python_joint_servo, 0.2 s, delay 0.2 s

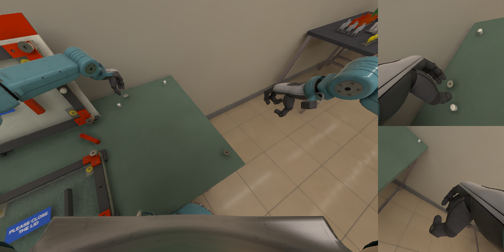R joints 62 74 -51 120 67 -63 26, 493 -317 140, 0 0 -100, 95 31 0, 19, tips 17 24 106, 17 71 108, 6 44 74. L joints 92 47 -92 73 63 -52 43, 671 345 88, 0 0 -100, -99 -13 0, 32, tips 15 -23 124, 24 -71 125, 6 -70 126. Torso joints 257. Base. Head 0 55. Camera 160 0 501, 57 0 -82, 0 -100 0
right.servo_j([1.081, 1.300, -0.889, 2.088, 1.175, -1.102, 0.456])
right.gripper.move(0.019)
right.move_thumb(0.017, 0.024, 0.106)
right.move_index(0.017, 0.071, 0.108)
right.move_middle(0.006, 0.044, 0.074)
left.servo_j([1.611, 0.819, -1.602, 1.266, 1.099, -0.908, 0.753])
left.gripper.move(0.032)
left.move_thumb(0.015, -0.023, 0.124)
left.move_index(0.024, -0.071, 0.125)
left.move_middle(0.006, -0.070, 0.126)
torso.move(0.257)
base.move(0.000, 0.000, 0.000)
head.move(-0.001, 0.961)

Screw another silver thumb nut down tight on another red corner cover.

right.servo_j([1.081, 1.300, -0.889, 2.089, 1.176, -1.101, 0.456])
left.servo_j([1.523, 0.652, -1.565, 0.895, 1.191, -0.774, 0.539])
left.gripper.move(0.033)
left.move_middle(0.006, -0.070, 0.125)
head.move(0.001, 0.961)
